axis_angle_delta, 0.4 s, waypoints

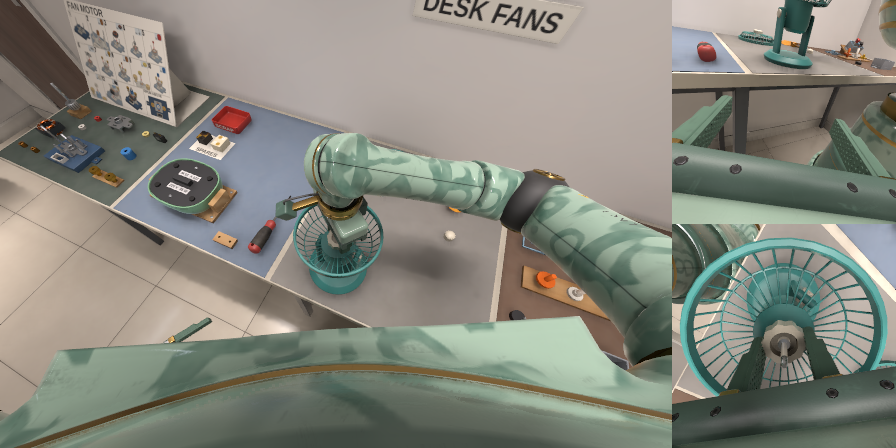R 333 -23 172, 1 0 -100, 92 39 1, 42. L 162 256 10, 54 -84 -7, -84 -54 -4, 110. Base. Camera 110 -4 623, 49 -3 -87, -6 -100 0

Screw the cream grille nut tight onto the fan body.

right position: 0.0 0.0 -0.2; rotation: 0.00 0.00 -1.00 34.9; gripper: 3.2
left position: 0.0 0.0 0.0; rotation: 0.14 0.08 -0.99 0.7
base: 0.0 0.0 0.1
